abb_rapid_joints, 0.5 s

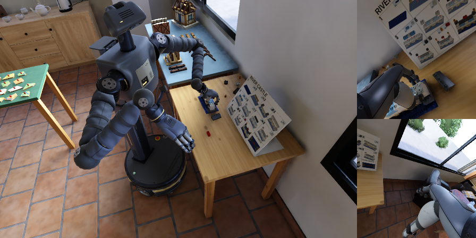R joints 63 68 -30 123 72 -98 42, 469 -318 420, 0 0 -100, 100 0 0, 96, tips 15 -12 123, 21 106 124, 4 106 125, -13 107 122, -28 104 102. L joints 47 59 -90 124 16 -89 117, 406 281 63, 0 -1 -100, -76 -65 0, 26, tips 15 -24 124, 23 -65 125, 6 -65 124, -10 -43 56, -22 -42 51. Torso joints 705. Base. Camera 738 -739 1075, -35 58 -73, 90 44 -8
T_ROB_R: MoveAbsJ [62.7,67.7,-30.4,123.3,71.6,-98.5,42.5], vmax, fine, tool0;
T_ROB_R: g_MoveTo 96.0;
T_ROB_R: Set_thumb [14.9,-12.0,123.1];
T_ROB_R: Set_index [21.1,105.7,124.2];
T_ROB_R: Set_middle [3.9,106.3,125.3];
T_ROB_R: Set_ring [-12.5,106.7,121.6];
T_ROB_R: Set_little [-28.1,104.4,102.2];
T_ROB_L: MoveAbsJ [47.2,59.2,-89.9,124.1,16.0,-88.7,117.2], vmax, fine, tool0;
T_ROB_L: g_MoveTo 25.8;
T_ROB_L: Set_thumb [14.6,-24.3,124.1];
T_ROB_L: Set_index [23.3,-64.9,125.2];
T_ROB_L: Set_middle [6.1,-65.2,124.5];
T_ROB_L: Set_ring [-10.4,-42.5,55.8];
T_ROB_L: Set_little [-22.0,-41.6,51.0];
Set_torso [705.4];
Set_base [0.0,0.0,0.0];

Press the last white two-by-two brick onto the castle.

T_ROB_R: MoveAbsJ [62.8,67.6,-30.4,123.2,71.6,-98.6,42.4], vmax, fine, tool0;
T_ROB_L: MoveAbsJ [47.3,59.2,-89.7,124.4,16.4,-89.1,116.9], vmax, fine, tool0;
T_ROB_L: g_MoveTo 29.3;
T_ROB_L: Set_thumb [14.8,-21.8,124.3];
T_ROB_L: Set_index [23.6,-67.2,125.4];
T_ROB_L: Set_middle [6.4,-67.6,125.0];
T_ROB_L: Set_ring [-10.6,-42.8,55.5];
T_ROB_L: Set_little [-21.7,-41.6,51.0];
